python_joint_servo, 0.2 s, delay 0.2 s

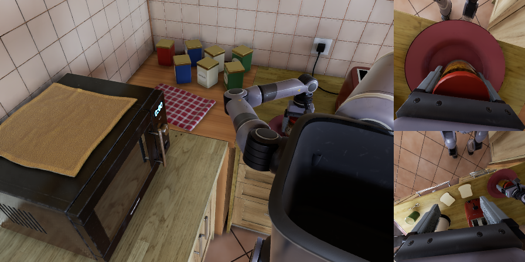R joints 154 20 -121 83 -32 98 -130, 374 -124 401, 0 0 -100, 0 100 0, 94. L joints 73 35 -76 86 -96 98 -118, 464 199 32, -17 -3 -98, -21 98 1, 77. Torso joints 420. Camera -461 181 844, 64 33 -69, 44 -90 -2
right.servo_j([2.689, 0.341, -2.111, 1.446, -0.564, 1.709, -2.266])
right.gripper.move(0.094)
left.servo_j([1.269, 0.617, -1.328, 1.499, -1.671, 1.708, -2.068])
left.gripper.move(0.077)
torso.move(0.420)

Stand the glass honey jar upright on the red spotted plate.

right.servo_j([2.688, 0.340, -2.111, 1.446, -0.564, 1.709, -2.267])
left.servo_j([1.267, 0.617, -1.329, 1.497, -1.673, 1.704, -2.071])
left.gripper.move(0.094)
